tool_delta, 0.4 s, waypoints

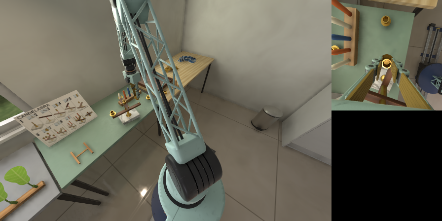R -282 669 841, -1 100 2, 80 2 -60, 28. Base. Camera 1602, 0 73 69, 100 0 0

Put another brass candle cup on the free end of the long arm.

R478534495497498501472 B500501500
